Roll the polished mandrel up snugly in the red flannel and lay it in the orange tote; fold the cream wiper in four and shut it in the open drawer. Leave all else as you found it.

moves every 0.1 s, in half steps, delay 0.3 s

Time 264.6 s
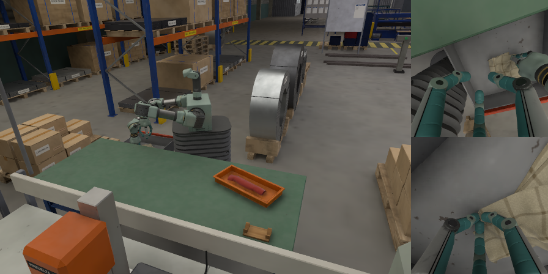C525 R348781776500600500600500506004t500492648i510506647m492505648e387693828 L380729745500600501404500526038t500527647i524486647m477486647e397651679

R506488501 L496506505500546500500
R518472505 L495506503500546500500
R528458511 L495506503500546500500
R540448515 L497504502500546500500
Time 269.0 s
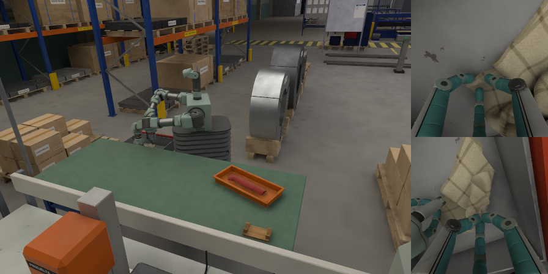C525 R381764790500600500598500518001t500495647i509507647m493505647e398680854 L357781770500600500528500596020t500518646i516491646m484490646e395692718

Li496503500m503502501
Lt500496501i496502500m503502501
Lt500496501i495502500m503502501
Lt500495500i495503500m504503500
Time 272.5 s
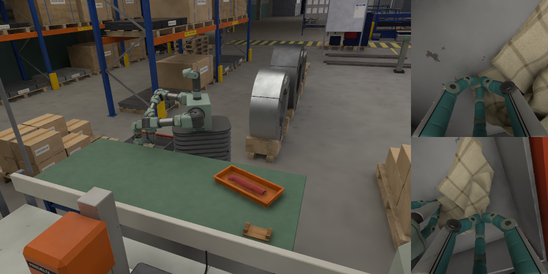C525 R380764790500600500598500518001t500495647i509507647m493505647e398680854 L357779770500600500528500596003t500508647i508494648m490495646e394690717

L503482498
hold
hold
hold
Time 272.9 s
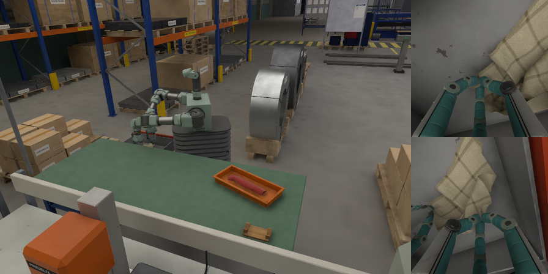C525 R381764790500600500598500518001t500495647i509507647m493505647e398680854 L357772769500600500528500596003t500508647i508494648m490495646e393685715

hold
R502492499 L502488496500494500500
R501488502 L503478493500488500500
R498480504 L504466491500480500500
R499476506 L504458488500474500500
R497468507 L506448487500466500500m533518473
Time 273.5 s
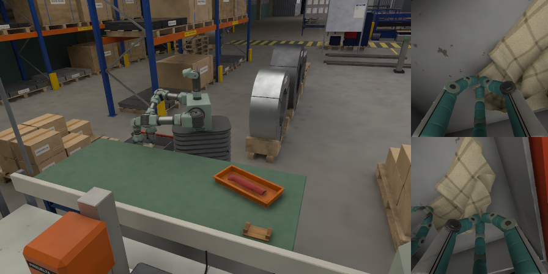C525 R380763790500600500598500518001t500495647i509507647m493505647e398680854 L357771769500600500526500597003t500508647i508494648m490495646e393684715

R496464509 L507442484500462500500
R495458510 L508436483500458500500
R493454511 L507432481500456500500
R493450511 L508430483500456500500i470519472
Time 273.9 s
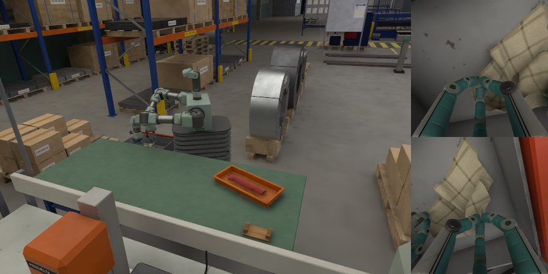C525 R380759792500600500598500518001t500495647i509507647m493505647e399677856 L357764767500600500509500600003t500508647i507493647m490496646e392678711

R492448510 L507432481500456500500
R492442510 L508434483500456500500
R490438511 L509434480500456500500
R490434514501498502500e512454504 L511432479500456500500
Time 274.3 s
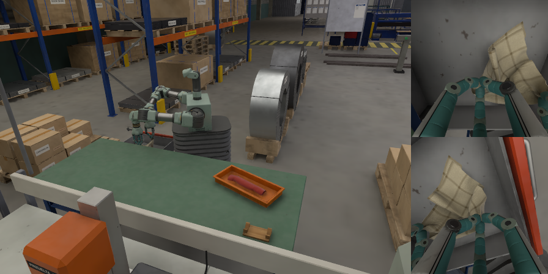C525 R378751794500600500598500518001t500495647i509507647m493505647e401672858 L358752765500600500482500598000t500507647i504495646m490496646e392669706

R490432514502496503500e512454504 L508430479501456502500
R490430514503494505500 L511428479503456505500
R489428512503494505500 L511426479504458507500
R485426514503494508500 L512426478503458508500
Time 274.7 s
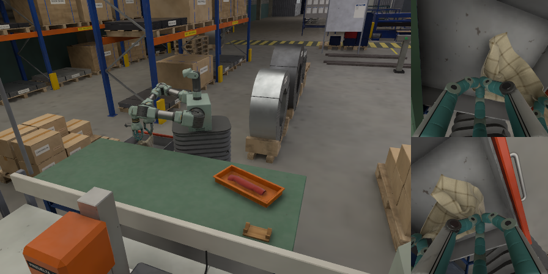C525 R376740797499600500598501519001t500495647i509507647m493505647e403664860 L359740761500600500455500589000t500508647i504495646m490496647e393661702

R485424514504492510500 L511426479503458508500
R484422515503492512500 L513424480504458510500
R482422513503490512500 L513424480505458511500
R481422512501490513500 L514422481505458511500
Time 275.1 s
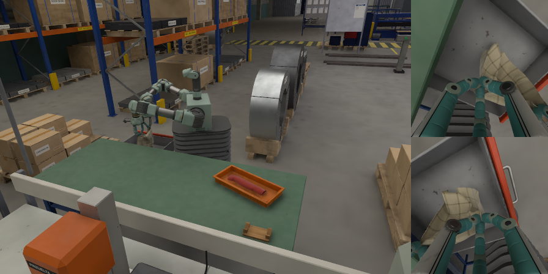C525 R373728799495600501597504523001t500495647i509507647m493505647e406656861 L361727758495600501433496574000t500508647i503495646m490496647e396651695

R480422510500488512500 L514424481505456511500
R478424509500490512500 L515424483505458511500
R477424508499490513500 L516424485503458512500
R474424504500490514500 L518422487503458512500
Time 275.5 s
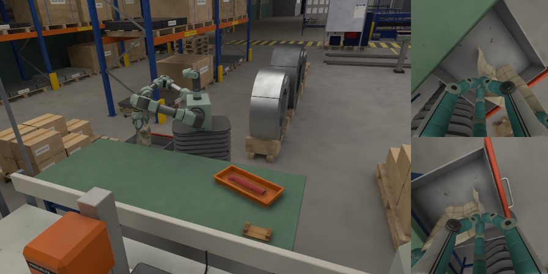C525 R369714802487599502595512529001t500495647i509507647m493505647e411649863 L362714755488599502416489554000t500508647i503495646m490496647e400642690

R474422500497488514500 L518422487504458514500
R469420496497488514500 L516420485504458514500
R467416493495488515500 L514418484502458515500
R465414486496488517500 L513416483501460516500
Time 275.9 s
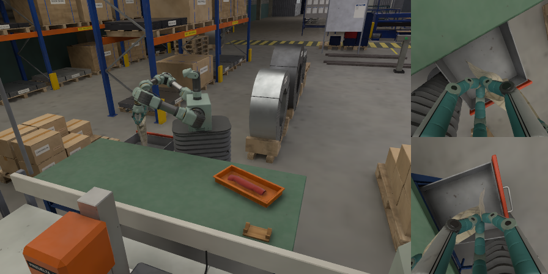C525 R364701803480598500592519535000t500495647i509507647m493505647e414644863 L365700752480598500406481530000t500508647i503495646m490496647e405632688

R463414483495488518500 L512414481502460518500
R461414480492488517500 L511414479500460519500
R459418476492488517500 L507416477500460519500
R456422471492486517500 L504422476500460519500
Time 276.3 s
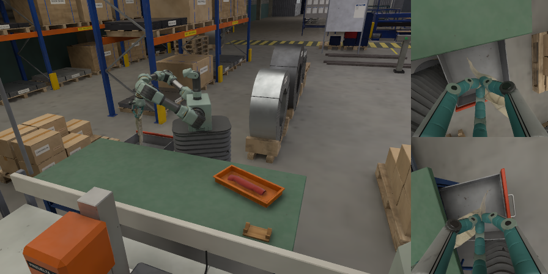C525 R358686802471596495587528541000t500495647i509507647m493505647e415638861 L367686750471596495404471505000t500508647i503495646m489496647e412622688

R454426468489486516500 L501428476500460519500
R452436464488484515500 L501438476500460519500
R451446460490484514500 L501446476500460519500
R448456455489484512500 L497456473499460517500
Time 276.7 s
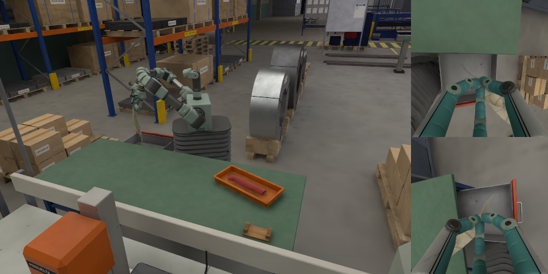C525 R349671797462592487580539546000t500496647i509507647m493505647e414635857 L367671746462592487410460481000t500508647i502495646m489496647e420613689

R445462447489484509500 L494462468501458516500
R440470439489484509500 L487468461501458516500
R437474431489482509500 L481472455502460515500
R438478428491484508500 L478478450501462513500
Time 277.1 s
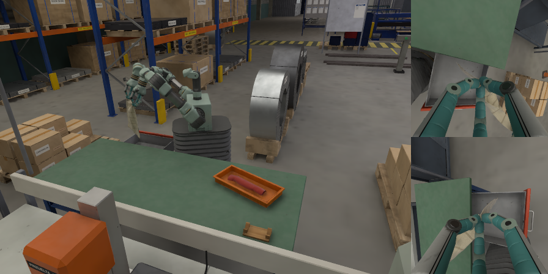C525 R340662790457587477571549550000t500496646i509508647m494503647e410634850 L367662741457587476423451460000t500508647i502495646m489496647e425608693

R441480429490484506500 L476482451501464513500
R448486433492486505500 L478486455500468512500
R455490441493488504500 L481490462499474510500
R466494453495490503500 L485494469500480507500
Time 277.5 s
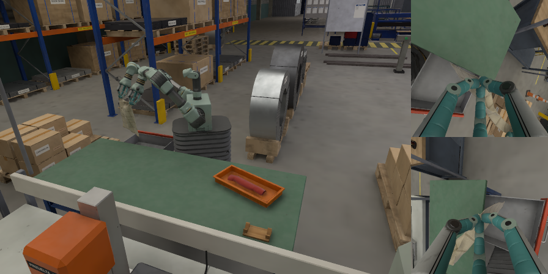C525 R328657778457584467564555554000t500496646i509508647m494503647e402635838 L363657733457584466440445442001t500508647i502495646m489496647e427607693

R475494464497492502500 L490496476502484506500
R488496477 L495496484
R497496488 Li473520473
R502496496498500501500
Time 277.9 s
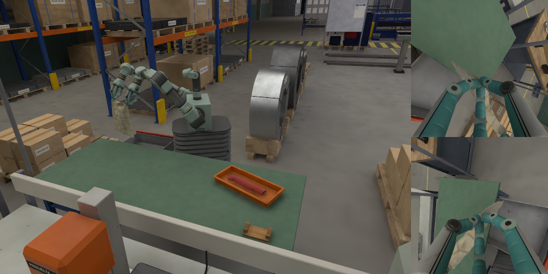C525 R320656767458581460559558557000t500496646i509508647m494503647e397636827 L359656726458581460453442433001t500508647i502495646m489496647e426607693

hold
hold
hold
hold
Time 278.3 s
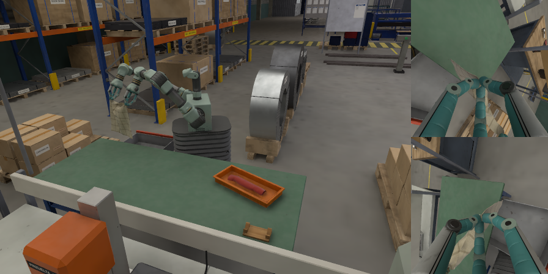C525 R318656765458581459558559557000t500496646i509508647m494503647e397636826 L358656725458581459456442431001t500508647i502495646m489496647e426607693

R503498498
hold
hold
hold
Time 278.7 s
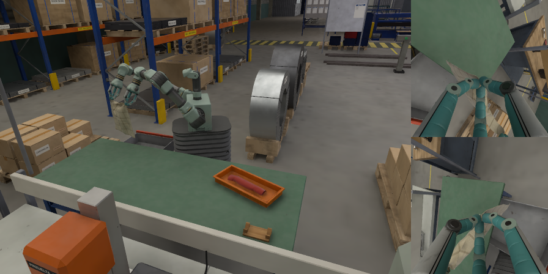C525 R318656765458581458558559557000t500496646i509508647m494503647e397636826 L358656725458581459455442432001t500508647i502495646m489496647e426607693

hold
hold
B500500503
B500500511
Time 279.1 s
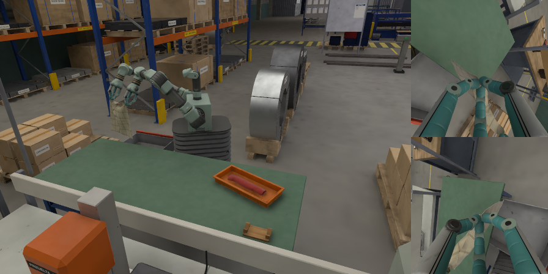C525 R318656765458581458558559557000t500496646i509508647m494503647e397636826 L358656725458581459455442432001t500508647i502495646m489496647e426607693

B500500523
B500500534
B500501544
B500501554
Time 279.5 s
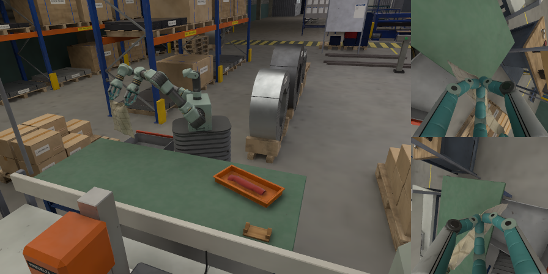C525 R318656762459581457556559558000t500496646i509508647m494503647e394636823 L359656722459581458457442431001t500508647i502495646m489496647e428607691

B500501562
B499500569
B499500574
Lm534517472 B500501577
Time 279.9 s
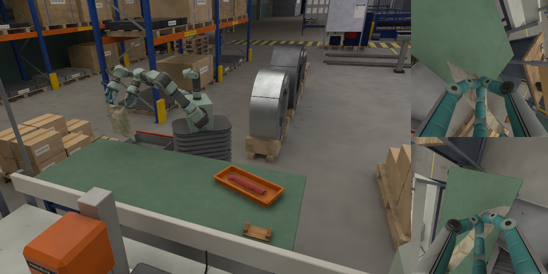C525 R318656737466581452548559565000t500496646i509508647m493503647e385636807 L364656704465581453467442425001t500508647i502495645m489497647e438607682

B500501579
B499501579
B499501578
B500501574
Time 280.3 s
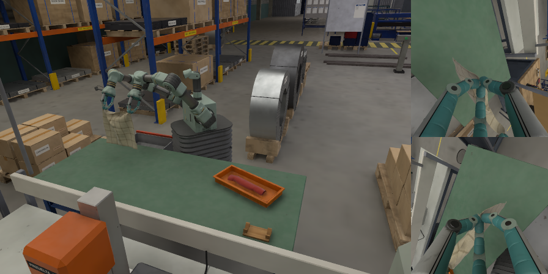C525 R326656700477581446532559574000t500496646i509508647m493503647e375636782 L378656678476581446484442420001t500508647i502494645m489497647e456607672

B500500569
B500500563
B500501555
B500501546
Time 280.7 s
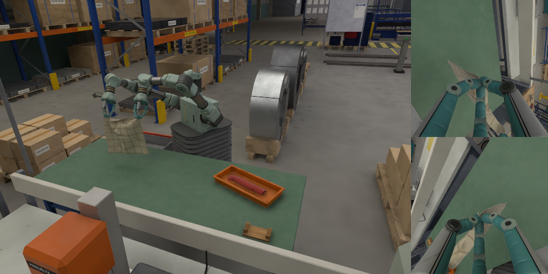C525 R342656664490581442514559580000t500496646i508508647m494503647e371636756 L398656654489581442503442418001t500508647i502494645m489497647e474607667

B500500536
B500500525
B500500513
hold
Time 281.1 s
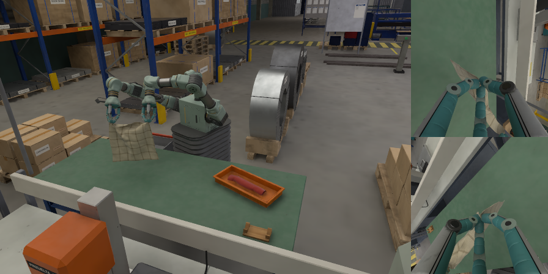C525 R358656642499581441502559581000t500496646i508508647m494503647e372636739 L415656640498581441516442420001t500508647i502494645m489497647e487607665

hold
hold
hold
hold
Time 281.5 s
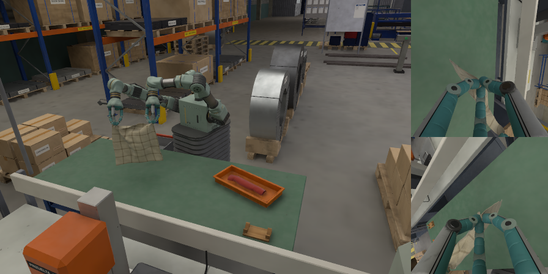C525 R362656637501581441499559581000t500496646i508508647m494503647e372636736 L418656638500581441518442420001t500508647i502494645m489497647e488607665

hold
hold
hold
hold
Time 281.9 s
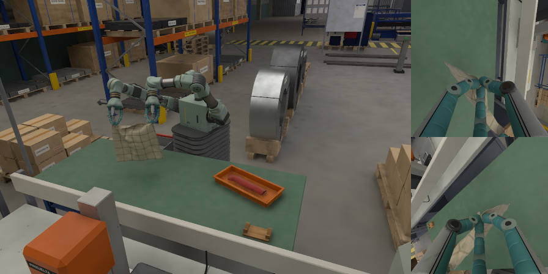C525 R361656637501581441499559581000t500496646i508508647m494503647e372636736 L418656638500581441518442420001t500508647i502494645m489497647e488607665

hold
hold
hold
hold
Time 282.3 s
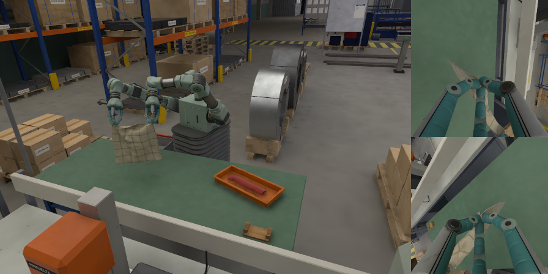C525 R361656637501581441499559581000t500496646i508508647m494503647e372636736 L418656638500581441518442420001t500508647i502494645m489497647e488607665

hold
R504512510503500501500 L504514510501496502500
R502530518503498501500 L506530520504494502500
R500546531506498501500 L504548533505490504500
